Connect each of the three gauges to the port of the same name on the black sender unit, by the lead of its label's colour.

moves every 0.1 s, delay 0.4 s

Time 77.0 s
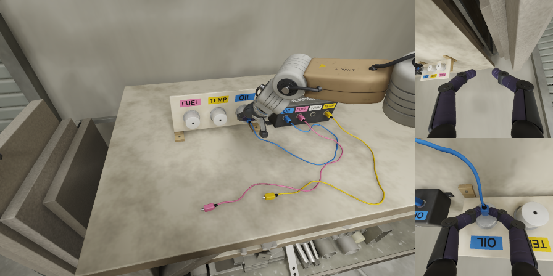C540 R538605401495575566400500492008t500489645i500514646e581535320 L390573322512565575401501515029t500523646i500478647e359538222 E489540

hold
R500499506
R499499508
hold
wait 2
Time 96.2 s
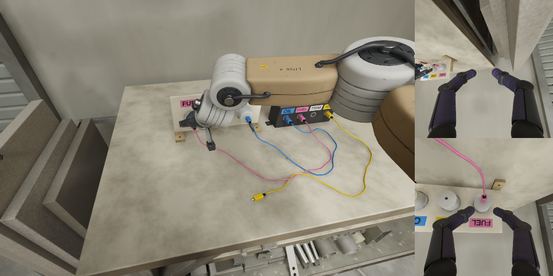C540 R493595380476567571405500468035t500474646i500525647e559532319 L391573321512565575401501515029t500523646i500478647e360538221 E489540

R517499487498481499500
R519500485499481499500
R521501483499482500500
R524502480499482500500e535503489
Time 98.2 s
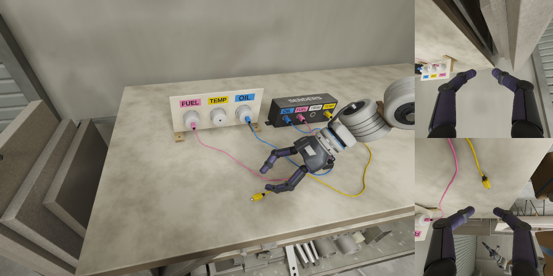C540 R539604333432574497504500400035t500474646i500525647e624538295 L390573322512565575401501515029t500523646i500478647e359538222 E489540

hold
R501499499
hold
hold
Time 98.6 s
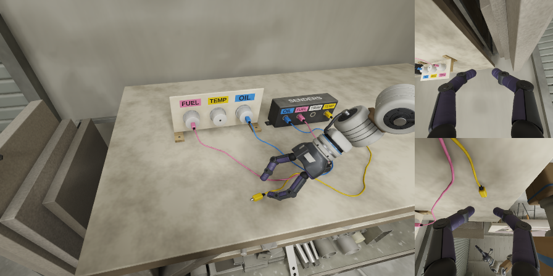C540 R540610332434574491513500401035t500474646i500525647e623539297 L390573322512565575401501515029t500523646i500478647e359538221 E489540

hold
R497506499
R494514500
R494517500500500499500
R495516500
R497514499
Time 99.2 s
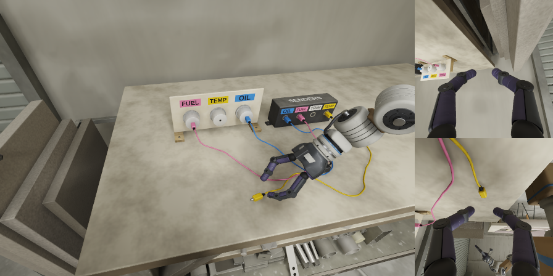C540 R541610332434574491513500401035t500474646i500525647e623539297 L390573322512565575401501515029t500523646i500478647e359538221 E489540

R499511499
R500509499
R501508499
R500504499
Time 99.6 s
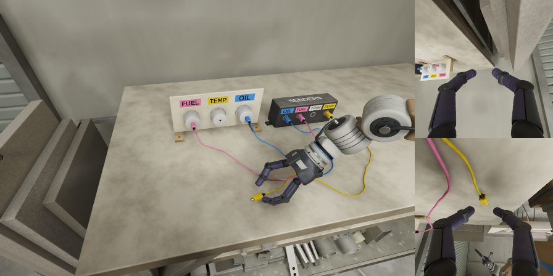C540 R538617332434575491514500401035t500474646i500525647e620541300 L390573322512565575401501515029t500523646i500478647e359538221 E489540

hold
hold
R501499499
Rt500505500i500495500
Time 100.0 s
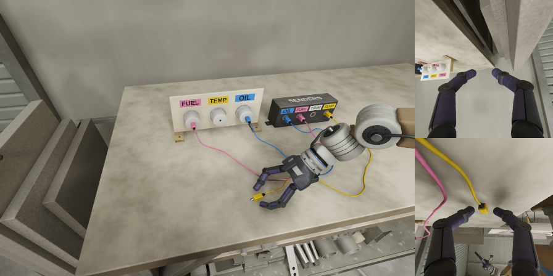C540 R538621332434575491514500401035t500474646i500525647e619544301 L390573322512565575401501515029t500523646i500478647e359538221 E489540

hold
hold
Rt500505500i500495500
Ri500495500
Rt500505500i500495500
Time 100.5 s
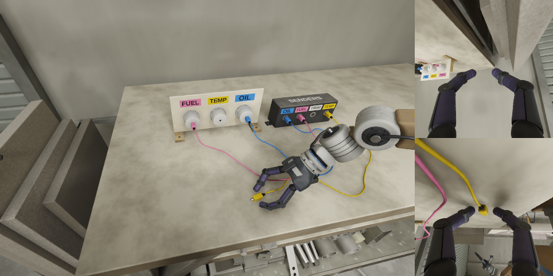C540 R538622332434575491514500401031t500477646i500524647e619544301 L390573322512565575401501515029t500523646i500478647e359538221 E489540

Rt500505500i500495500
Rt500505500i500495500
R500500499t500505500i500495500
Rt500505498i500491497
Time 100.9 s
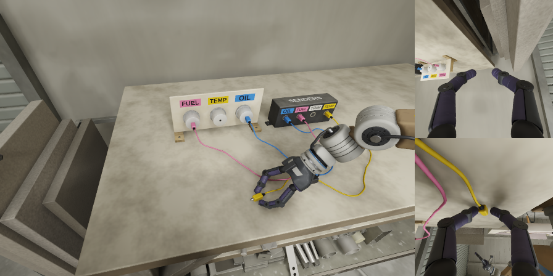C540 R538622332434575491514500401020t500482646i500519647e619544301 L390573322512565575401501515029t500523646i500478647e359538222 E489540

Rt500517491i500473486
Rt500528483i500458472
Rt500530480i500455467
Rt500529482
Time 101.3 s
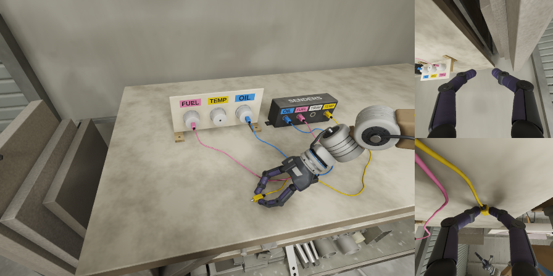C540 R538622332434575491514500401013t500486646i500516647e619544301 L390573322512565575401501515029t500523646i500478647e359538222 E489540

Ri500455468
hold
Rt500523487i500460475
Rt500518491i500466481
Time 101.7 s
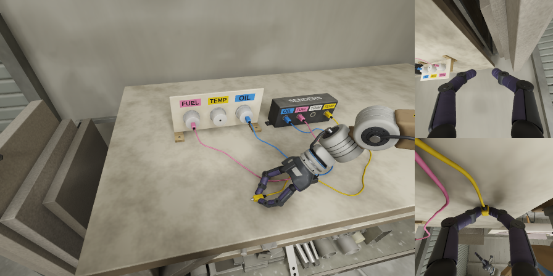C540 R538622332434575491514500401008t500490644i500515646e619544301 L390573322512565575401501515029t500523646i500478647e359538222 E489540

Rt500513494i500474487
Rt500516492i500470484
Rt500520490i500465480
Rt500523487i500462476
Rt500526485i500458472
Ri500459473
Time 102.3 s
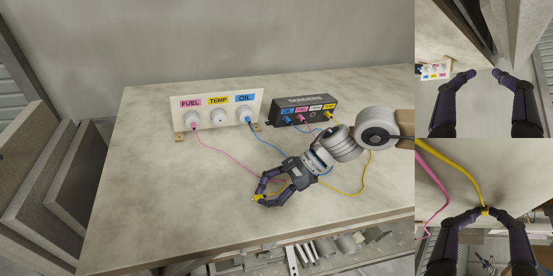C540 R538622332434575491513500401009t500489645i500514646e619544301 L390573322512565575401501515029t500523646i500478647e359538221 E489540

Rt500520490i500466480
R501497500500501500500t500524486i500460474
R500488500500503500500t500527484i500457470
R499477501501506500500i500458471
R495468507500511500500t500521488i500464478
R491465513500516500500t500516493i500472485
R487469521500518500500t500512495i500477489e496487503
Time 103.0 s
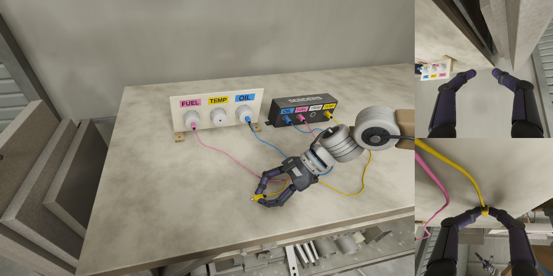C540 R538622332434575491513500401009t500489644i500514646e619544301 L390573322512565575401501515029t500523646i500478647e359538221 E489540

R484477527500519500500
R483485530500519500500
R482490530500519500500
R483494529500519500500t500515493i500475487
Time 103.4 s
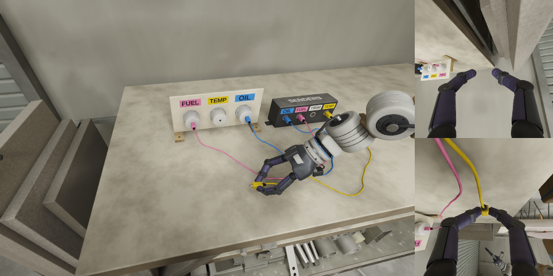C540 R535610336434575502497500400009t500489644i500514646e622540298 L390573322512565575401501515029t500523646i500478647e359538221 E489540

R485495528500519500500t500518491i500470484
R487496525500519500500t500521489i500466480
R489496523501519500500t500524486i500462476
R491496520501519499500t500527484i500459472e477494513
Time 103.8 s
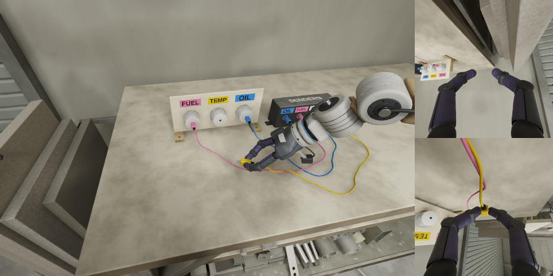C540 R529604348437575518472500404009t500488645i500514646e616537303 L390573322512565575401501515029t500523646i500478647e359538222 E489540

R492496518500519499500t500522488i500465479e474491513
R493496516500519500500t500516492i500471485
R495496514500519500500t500513494i500476488
R496496512500519500500t500512495i500477489
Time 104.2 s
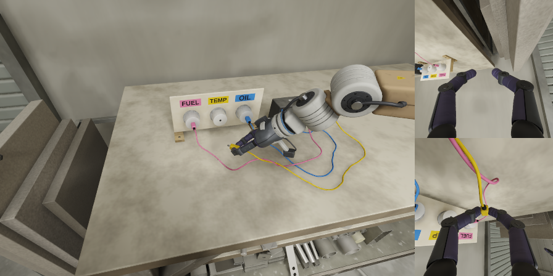C540 R523602360444576534447499416009t500488645i500514646e607536309 L390573322512565575401501515029t500523646i500478647e359538221 E489540

R496496511500520500500
R497498511500520500500t500513494
R497499512500519500500t500514494
R497503514500518499500
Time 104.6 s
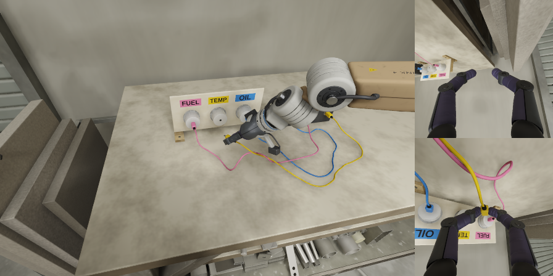C540 R519601370459576550423500437009t500488645i500514646e598533314 L390573321512565575401501515029t500523646i500478647e359538221 E489540

R497506516500518499500
R497509516500515500500t500517492i500473486
R497510515500512500500t500520489i500469482
R498508513500509500500t500515493i500476488
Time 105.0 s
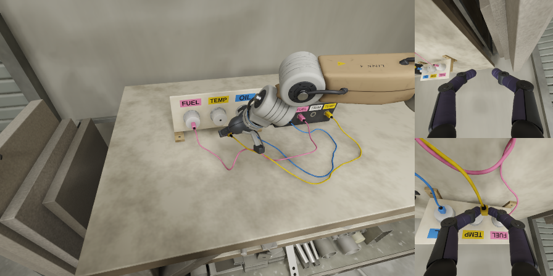C540 R518600375475576559408499461009t500488645i500514646e586531318 L390573321512565575401501515029t500523646i500478647e359538221 E489540

R499506509500506500500t500513494i500478489
R500503504
hold
hold
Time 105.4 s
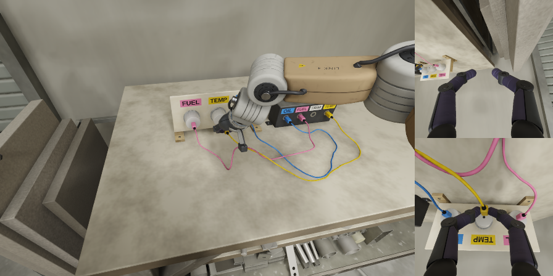C540 R516604383489577563401500483009t500488645i500514646e572534320 L390573321512565575401501515029t500523646i500478647e359538221 E489540

hold
hold
R500497505500501500500
R499495510500502500500
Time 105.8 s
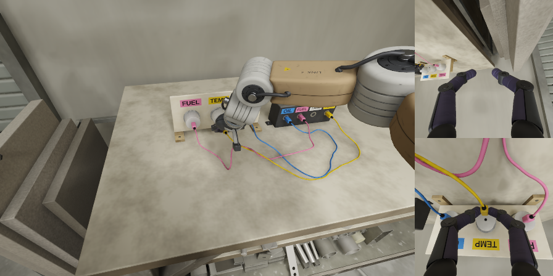C540 R516607386493577563401500489009t500488645i500514646e568536320 L390573321512565575401501515029t500523646i500478647e359538221 E489540

R498495510501502500500
R499496507
R500497506
R500498505
R500499505
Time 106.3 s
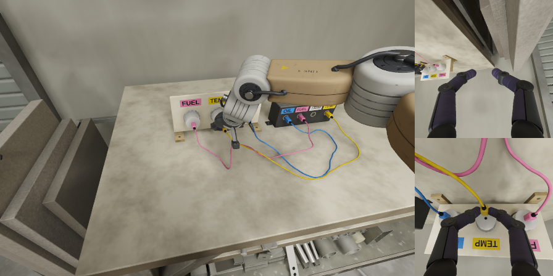C540 R515606388494577563400500490009t500488645i500514646e566536320 L390573321512565575401501515029t500523646i500478647e359538221 E489540

R500499504
R501499504
R501499504
R501499504t500515493i500475488
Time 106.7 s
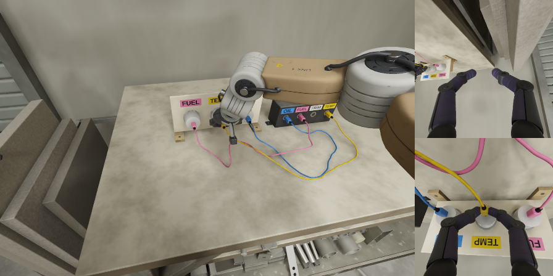C540 R514605391494577564400500491009t500488645i500514646e564536320 L390573321512565575401501515029t500523646i500478647e359538221 E489540

R500499505t500519491i500471484
R500499507t500522489i500467481
R500499507t500525486i500463477
R500499508t500528484i500460474
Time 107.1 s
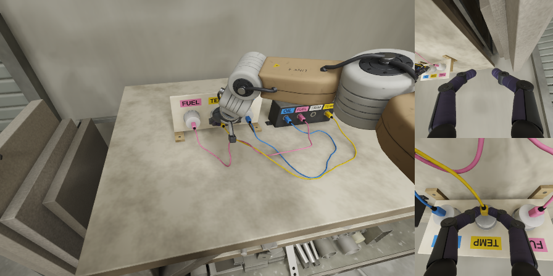C540 R514605394494577564400500491009t500488645i500514646e562537320 L390573321512565575401501515029t500523646i500478647e359538222 E489540

R500499509t500530481i500457469
hold
Rt500530481
Ri500457470
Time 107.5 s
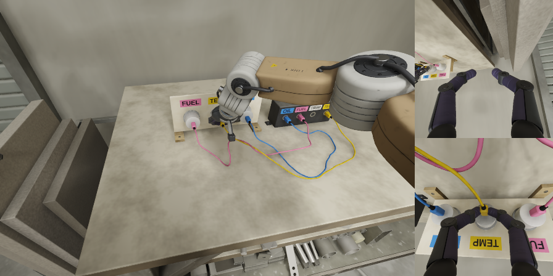C540 R514605395494577564400500491008t500488645i500513645e560537321 L390573322512565575401501515029t500523646i500478647e359538222 E489540

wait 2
R500499506
R500499508
hold
R500498507501501501500
hold
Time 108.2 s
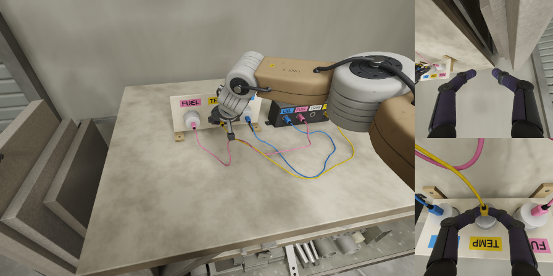C540 R513605397494577564400500491008t500489644i500513645e559537321 L390573322512565575401501515029t500523646i500478647e359538223 E489540

hold
R501499502
R502499497e504496500
R502499497
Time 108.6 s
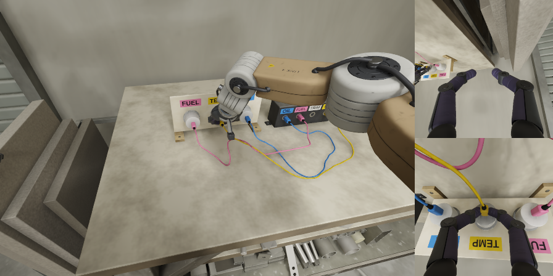C540 R513605397494577563400500491008t500489644i500513645e559538321 L390573322512565575401501515029t500523646i500478647e359538223 E489540

hold
hold
hold
Rt500528484i500459473
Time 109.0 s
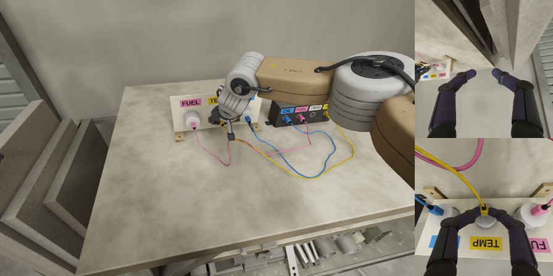C540 R514605396494577564400500491008t500489644i500513645e560537320 L390573322512565575401501515029t500523646i500478647e359538222 E489540

Rt500522488i500466480
Rt500512495i500481492
Rt500501500i500499500
Rt500498500i500502500
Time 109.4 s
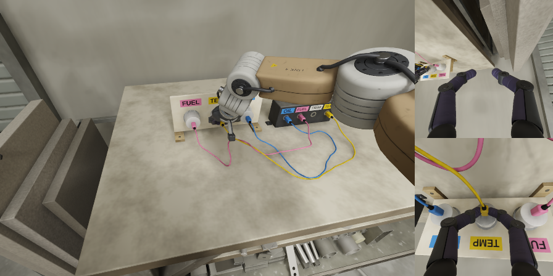C540 R514605395494577564400500491008t500488644i500513645e561536320 L390573321512565575401501515029t500523646i500478647e359538221 E489540

Rt500497499i500503499
Rt500489500i500510500
Rt500473500i500525500
Rt500478501i500522501
Ri500514500
Ri500504500
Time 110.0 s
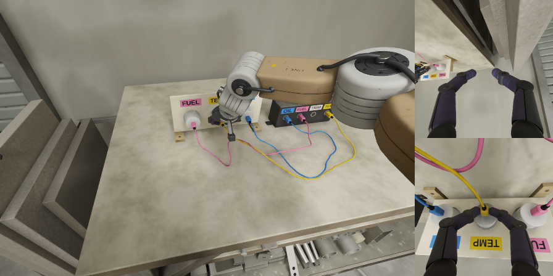C540 R514605395494577564400500491015t500485645i500517646e561536320 L390573321512565575401501515029t500523646i500478647e359538221 E489540

hold
hold
hold
R502494495
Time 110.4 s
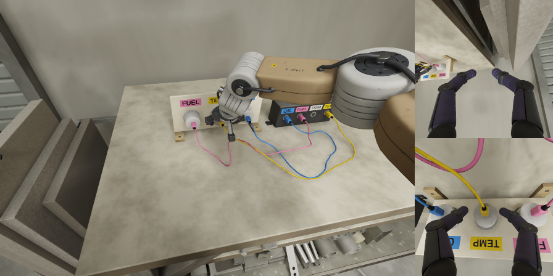C540 R514605395494577564400500491060t500462646i500538646e561536320 L390573321512565575401501515029t500523646i500478647e359538221 E489540

R504486488
R505477480
R506469473
R508466467
R508464462e513471493
R508466461e509461488
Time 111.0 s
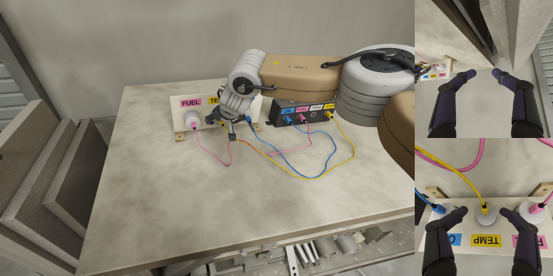C540 R514603393494577564400500491060t500461646i500538646e563534320 L390573321512565575401501515029t500523646i500478647e360538221 E489540

R508472462e505459485
R509477464e504462483
R509481470e503469484
R507487480e501481489
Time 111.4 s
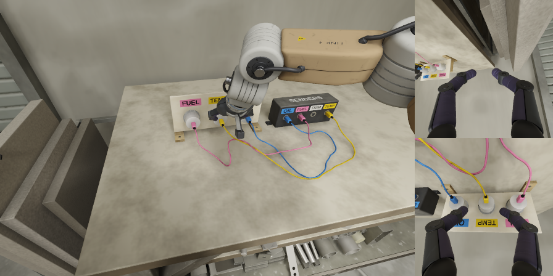C540 R517589380494576565400500491060t500461646i500538646e570524318 L390573321512565575401501515029t500523646i500478647e359538221 E489540

Re499492495
R502498497
hold
hold
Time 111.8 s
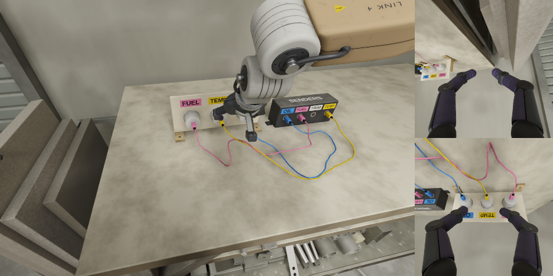C540 R520579365494576565400500491060t500461646i500538646e573508311 L390573321512565575401501515029t500523646i500478647e359538222 E489540

R507502506500499500500t500512500i500488500
R515505515
R524508524500499500500t500512500i500488500
R530510529501498500500t500504499i500494499
